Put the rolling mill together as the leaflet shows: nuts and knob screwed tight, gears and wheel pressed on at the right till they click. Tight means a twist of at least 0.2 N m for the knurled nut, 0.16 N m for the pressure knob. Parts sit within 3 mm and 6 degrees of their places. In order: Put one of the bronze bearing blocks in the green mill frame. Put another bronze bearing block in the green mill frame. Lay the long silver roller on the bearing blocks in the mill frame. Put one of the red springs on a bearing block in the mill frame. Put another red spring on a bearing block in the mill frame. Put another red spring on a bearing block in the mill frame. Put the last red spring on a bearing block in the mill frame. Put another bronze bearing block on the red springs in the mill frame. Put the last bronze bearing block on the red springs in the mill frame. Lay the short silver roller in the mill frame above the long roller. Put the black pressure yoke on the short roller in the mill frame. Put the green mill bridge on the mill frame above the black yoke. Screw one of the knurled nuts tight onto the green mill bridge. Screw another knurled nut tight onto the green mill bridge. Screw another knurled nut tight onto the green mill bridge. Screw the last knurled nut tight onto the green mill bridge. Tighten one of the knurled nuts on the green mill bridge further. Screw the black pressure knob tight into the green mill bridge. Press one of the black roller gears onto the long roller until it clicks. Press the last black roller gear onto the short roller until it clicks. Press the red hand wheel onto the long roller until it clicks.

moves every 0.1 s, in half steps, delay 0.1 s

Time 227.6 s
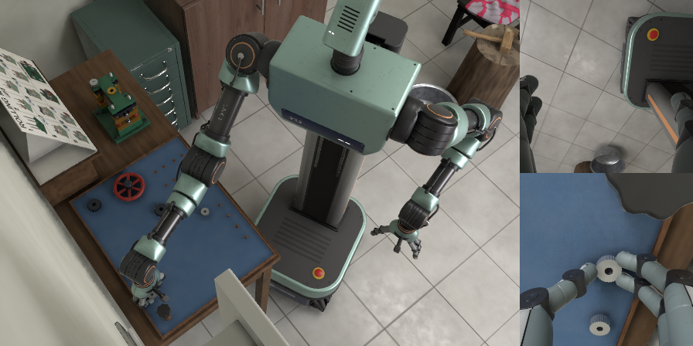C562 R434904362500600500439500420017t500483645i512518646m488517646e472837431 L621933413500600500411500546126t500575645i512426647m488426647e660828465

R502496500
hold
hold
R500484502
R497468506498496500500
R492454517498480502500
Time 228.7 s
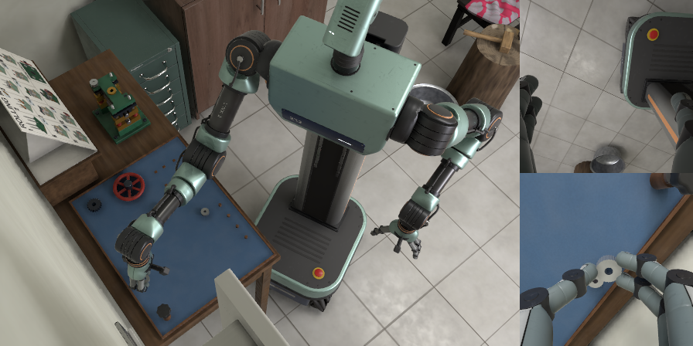C562 R428888373495600494489493401017t500483645i512518646m488516646e469846446 L621933413500600500411500546126t500575645i512426647m488426647e660828465

R464456570503402510500
R464456572505400511500
R464456572505402511500
R466458571507404509500
R466456571509402509500
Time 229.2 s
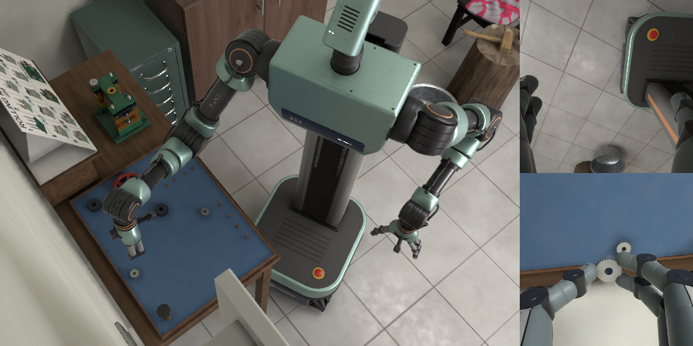C562 R419878390492599490565498424017t500483645i512518646m488516646e460847461 L621933413500600500411500546126t500575645i512426647m488426647e660828465

R466456569509404507500
R464458568509402505500
R464458568510402503500
R464458568510404501500
R464460568510404499500
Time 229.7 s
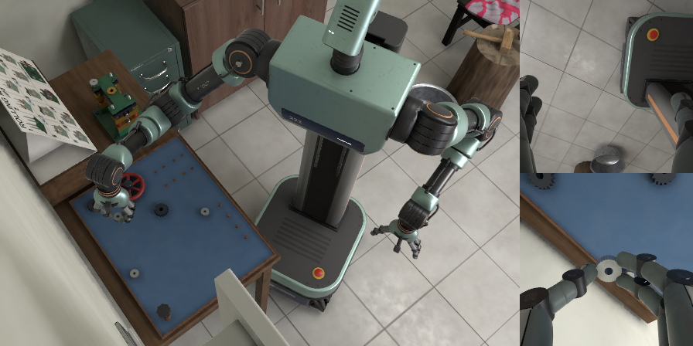C562 R408866410495600493599506513017t500483645i512517646m488516646e441834483 L621933413500600500411500546126t500575645i512426647m488426647e660828465

R466464567510406497500
R469474559511416495500
R477490546509436495500
R487504529505458494500
R494506513502480498500
